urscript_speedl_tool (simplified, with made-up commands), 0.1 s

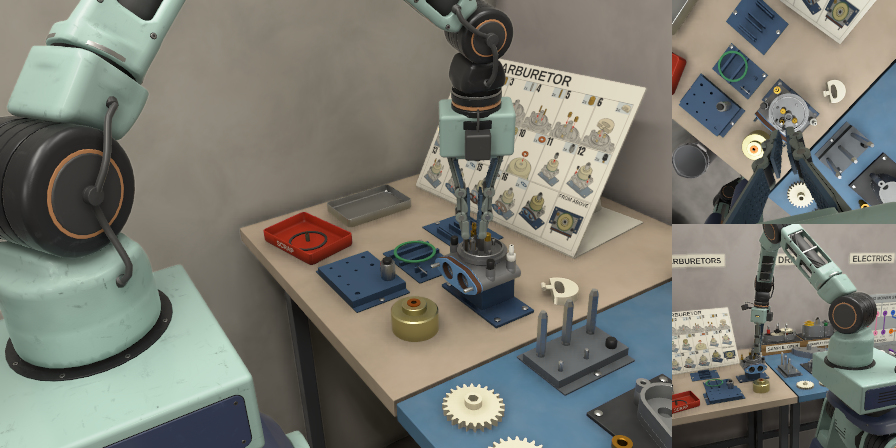R 157 456 853, 0 100 10, 99 1 -12, 9. Base. Camera 610, -4 46 89, 100 9 0

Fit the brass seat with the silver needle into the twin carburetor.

speedl(in_tool([0.007, -0.001, -0.020, -0.03, 0.01, -0.63]), a=5)
rq_move(237)
set_base([0.000, 0.000, 0.00])
